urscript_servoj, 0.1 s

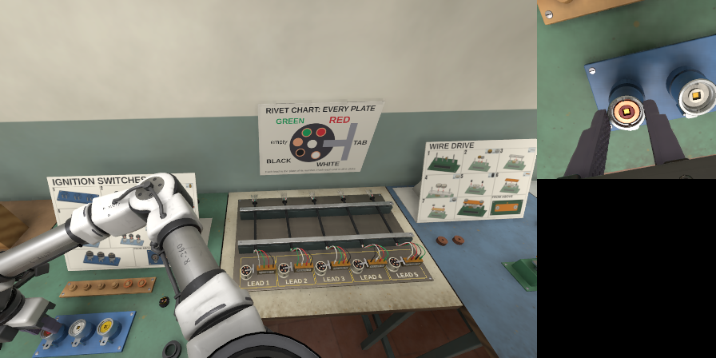R joints -25 92 -103 90 -88 77 -66, 435 521 64, 0 1 -100, 1 -100 -1, 33. Torso joints 678. Base. Camera 254 -4 677, 75 -4 -66, -5 -100 0
servoj([-0.4420, 1.6085, -1.7899, 1.5699, -1.5357, 1.3471, -1.1485])
rq_move(179)
set_torso([0.678])
set_base([0.000, 0.000, 0.0000])

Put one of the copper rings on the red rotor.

sync()
